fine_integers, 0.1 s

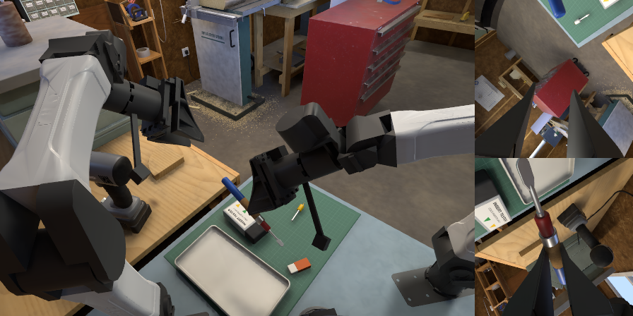R 204 76 148, 31 72 -62, -63 64 44, 14. L 310 177 262, 30 -71 -63, 50 68 -54, 40. Camera -136 141 600, 74 -8 -67, -17 -98 -6
20397,7607,14833,-6846,23151,9075,1443,31044,17738,26242,5068,24210,-9658,3967

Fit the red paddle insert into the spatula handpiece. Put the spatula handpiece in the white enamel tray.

19486,9434,11807,-7799,24339,6577,443,32259,19218,26055,5081,24416,-9111,3967
